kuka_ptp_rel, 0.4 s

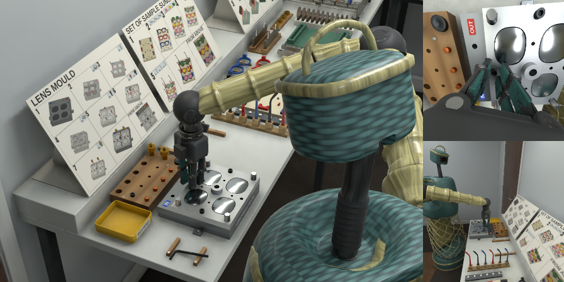R joints 111 31 63 105 -77 -70 141, 732 -57 76, 0 0 -100, -96 -29 0, 20. Torso joints 586. Base. Camera -404 477 1115, 72 -37 -59, -47 -88 -1

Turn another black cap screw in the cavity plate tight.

PTP_REL {A1 -1.83, A2 0.74, A3 2.46, A4 0.01, A5 -1.27, A6 -1.69, A7 -42.79}
